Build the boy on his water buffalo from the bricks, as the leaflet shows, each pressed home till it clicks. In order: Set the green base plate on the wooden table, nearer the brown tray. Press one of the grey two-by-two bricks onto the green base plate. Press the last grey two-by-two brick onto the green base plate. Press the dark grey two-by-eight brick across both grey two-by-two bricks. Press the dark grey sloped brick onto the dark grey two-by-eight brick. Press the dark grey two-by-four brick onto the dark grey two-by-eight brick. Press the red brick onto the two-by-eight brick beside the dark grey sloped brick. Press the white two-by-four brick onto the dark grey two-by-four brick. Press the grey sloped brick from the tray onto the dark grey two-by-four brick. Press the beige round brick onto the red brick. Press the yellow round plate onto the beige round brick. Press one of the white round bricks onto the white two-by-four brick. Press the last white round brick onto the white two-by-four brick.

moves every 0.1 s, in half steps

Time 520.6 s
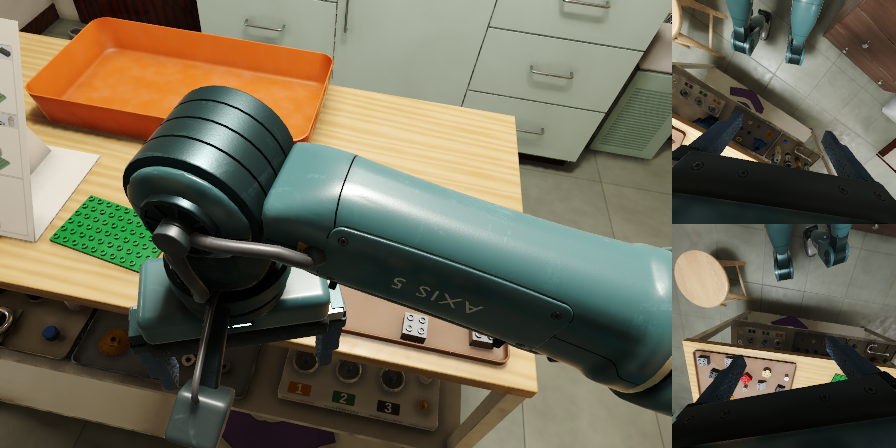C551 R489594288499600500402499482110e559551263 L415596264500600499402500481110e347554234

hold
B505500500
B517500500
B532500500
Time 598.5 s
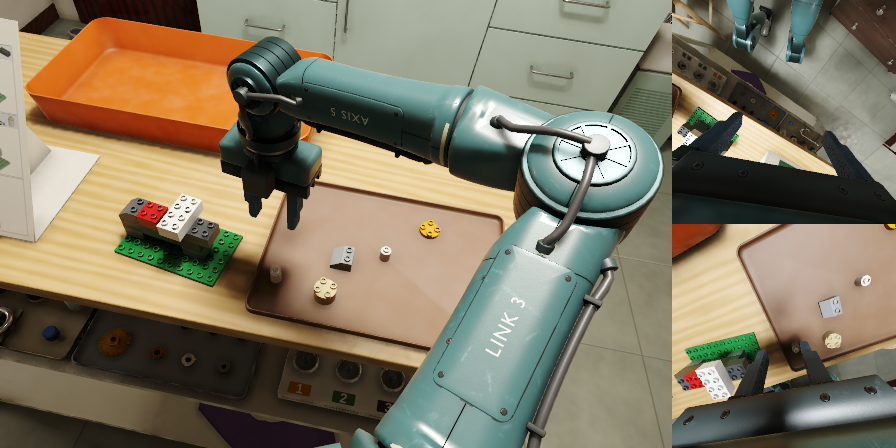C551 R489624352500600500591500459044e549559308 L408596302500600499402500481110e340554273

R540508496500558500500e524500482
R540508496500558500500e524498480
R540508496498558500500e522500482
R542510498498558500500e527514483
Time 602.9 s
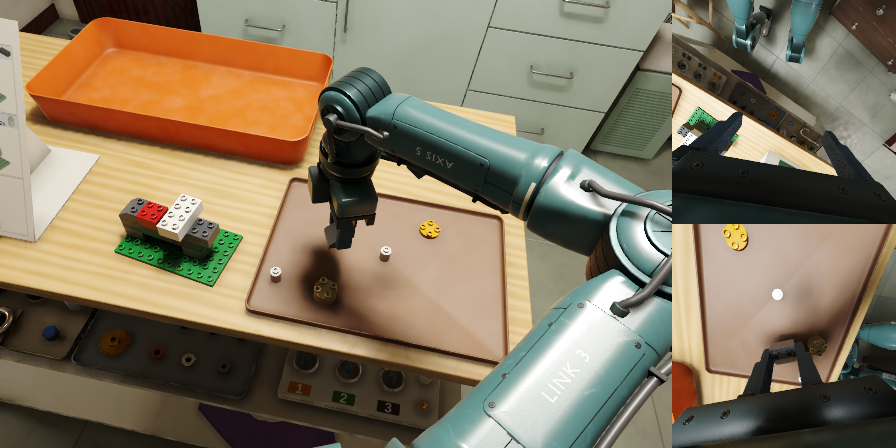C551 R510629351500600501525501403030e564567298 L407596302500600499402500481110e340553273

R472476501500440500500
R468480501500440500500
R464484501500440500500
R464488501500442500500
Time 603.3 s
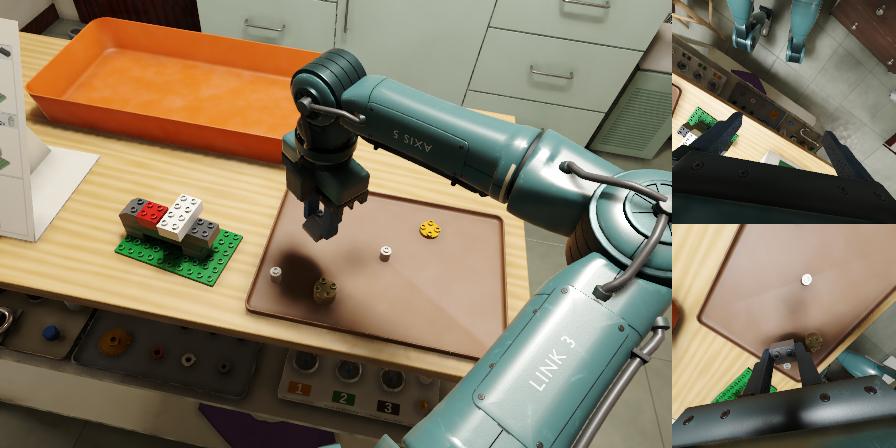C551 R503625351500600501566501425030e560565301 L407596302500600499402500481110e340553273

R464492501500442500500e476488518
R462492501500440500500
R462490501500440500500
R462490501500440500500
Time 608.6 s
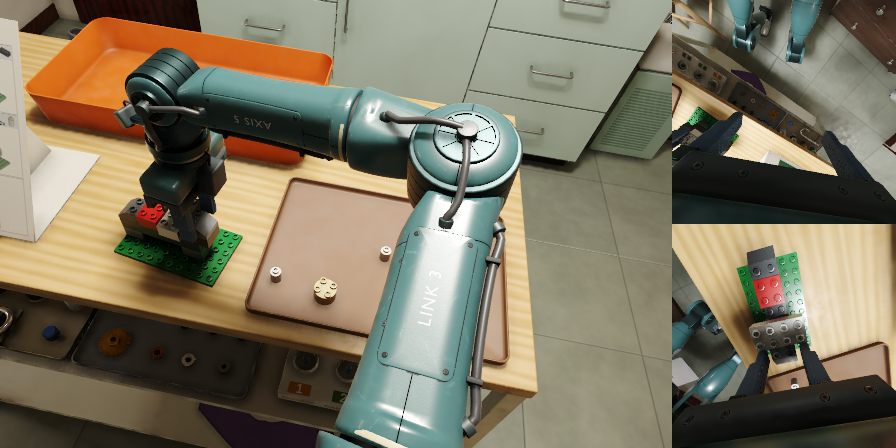C551 R462628352499600501535500594042e531567320 L408596302500600499402500481110e340554273

R510466497
R523458492500502500500
R549470481500506500500
R572488473500508500503
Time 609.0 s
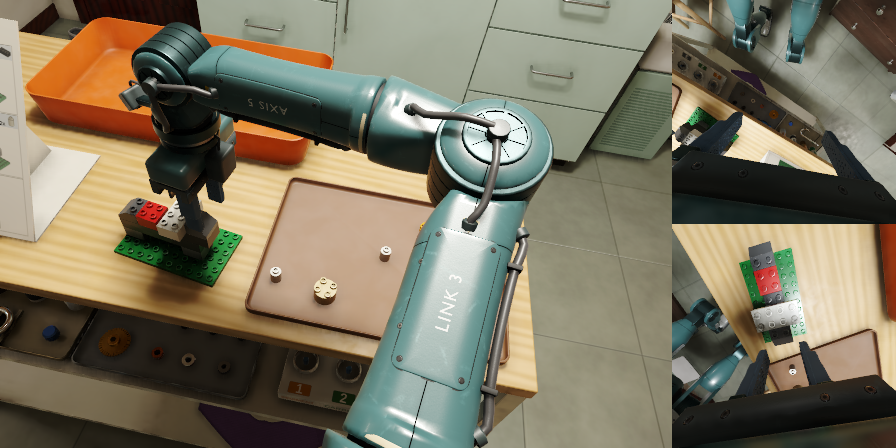C551 R468621350499600501537499593042e536564317 L407596302500600499402500481110e340554273

R584508470500508498500
R585518468498508498500e575512459
R587522466498508500500e576514451
R587524468500508500500
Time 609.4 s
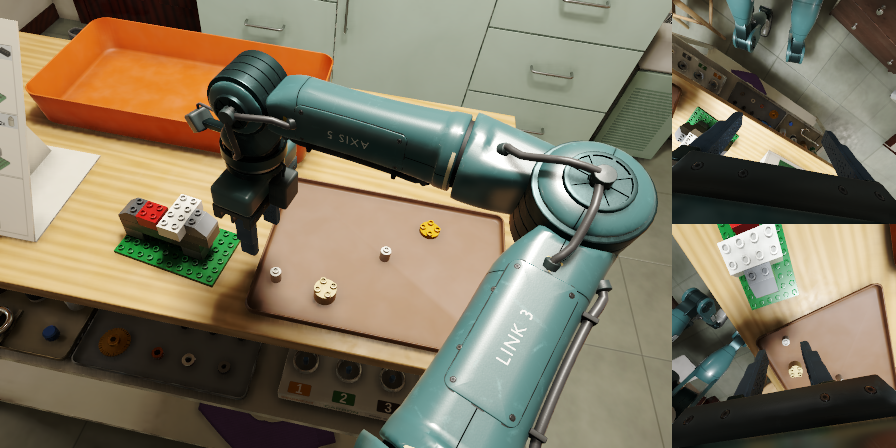C551 R487624343499600501542500591045e554567307 L407596302500600499402500481110e340554273

R583526468500508498500
R578528471498508498500
R562532476498508500500
R543538484498506500500
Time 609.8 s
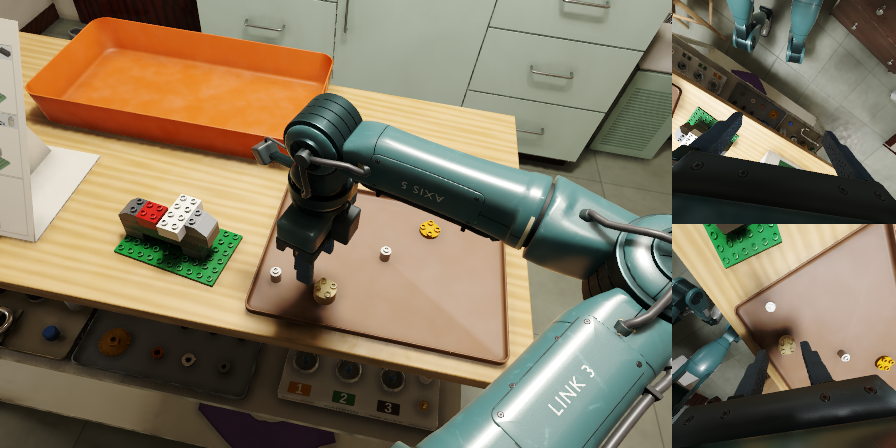C551 R504630337499600500548500588045e567573296 L408596302500600499402500481110e340554273

R521532492500504498500
R508522497
R502510500
hold
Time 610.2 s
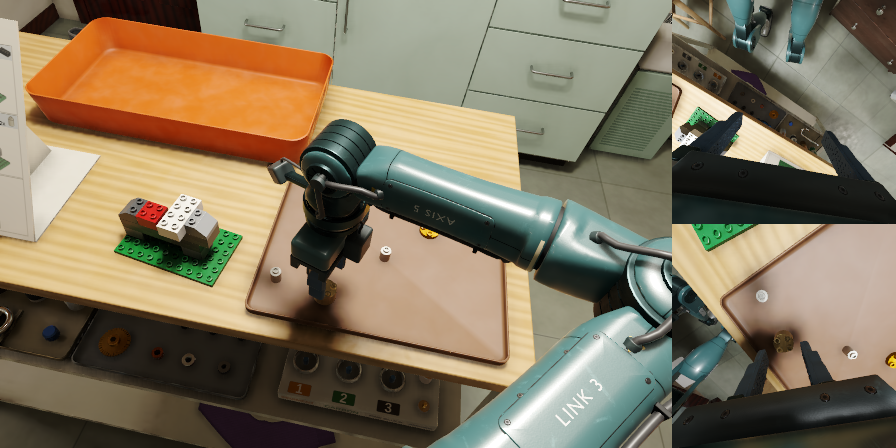C551 R507635336500600500549500587045e569576294 L407596302500600499402500481110e340554273

hold
hold
R500500500
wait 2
R500504500
R498510500500502500500
R496518502
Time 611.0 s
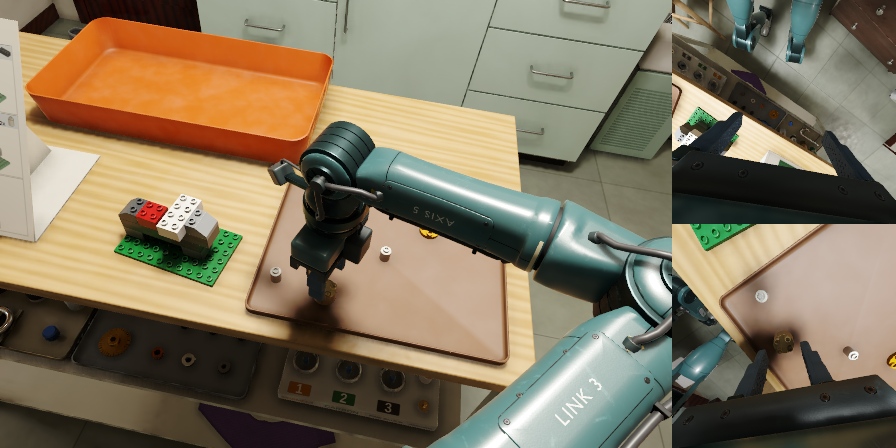C551 R507636336500600500550500587045e569576294 L408596302500600499402500481110e340554273

R496526502
R498530500
R500528500
R500520500
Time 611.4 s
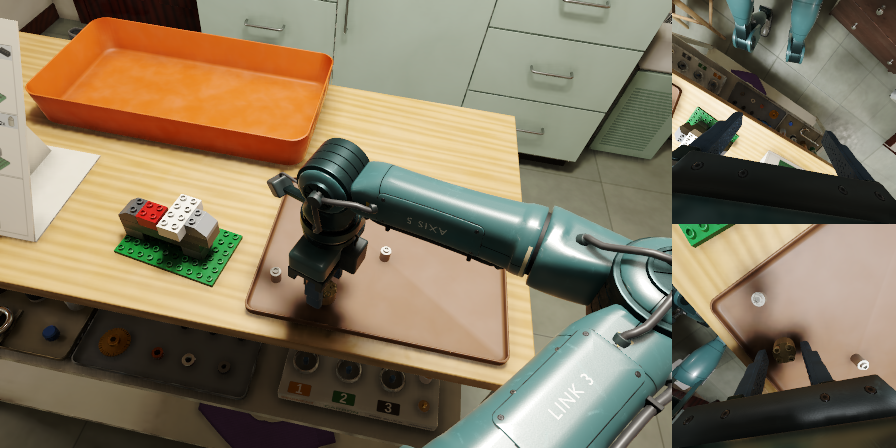C551 R506641336500600500550500586045e568578295 L408596302500600499402500481110e340554273

R500512500500502500500
R498506500
hold
hold
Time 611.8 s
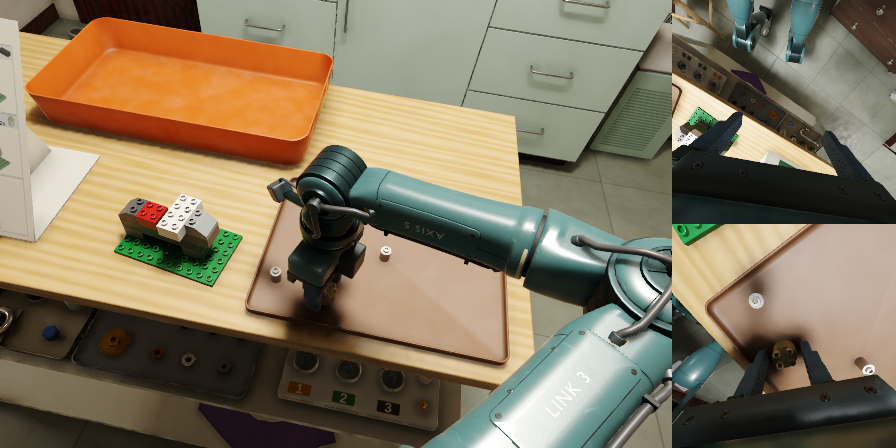C551 R506644336500600500551500586045e568578296 L407596302500600499402500481110e340554273

R502500500500500500460
R502500500500500500460
R500500500500500500460
R498500500500500500463
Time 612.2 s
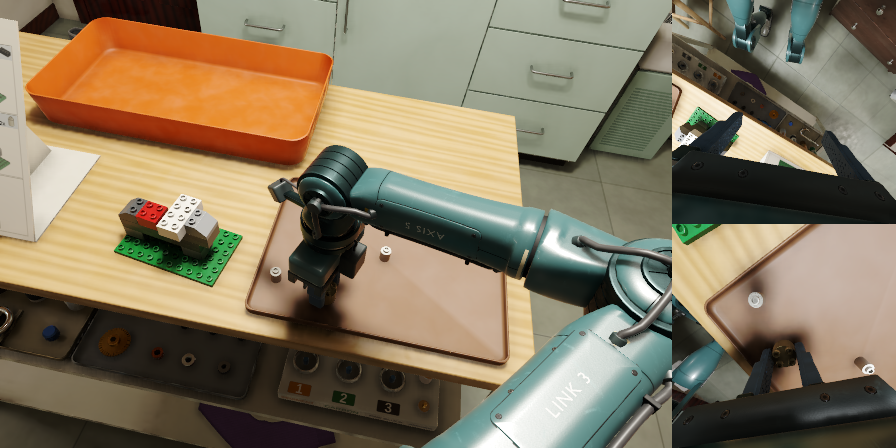C551 R506644336500600500551500586030e568578295 L408596302500600499402500481110e340554273

hold
R500500500
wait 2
R500490500e498490500
R500478500
